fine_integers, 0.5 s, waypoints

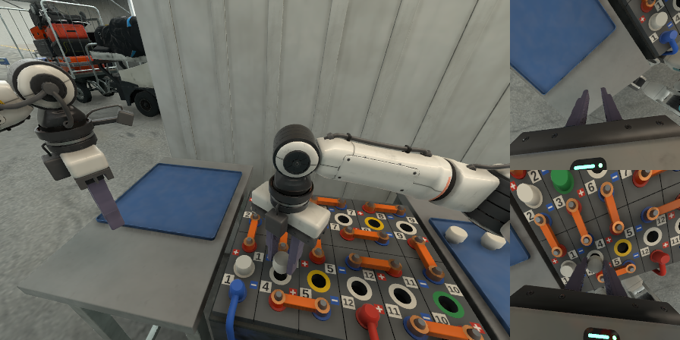R 409 -102 71, 0 0 -100, -75 -67 0, 37. L 500 241 151, 0 0 -100, -77 -64 0, 30. Base. Camera 158 -12 466, 83 -11 -54, -13 -99 0
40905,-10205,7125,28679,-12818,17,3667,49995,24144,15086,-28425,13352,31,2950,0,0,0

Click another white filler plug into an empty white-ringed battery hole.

40880,-10272,3509,28666,-12728,-4,2701,49991,24146,15081,-28424,13351,13,2950,0,-1,2
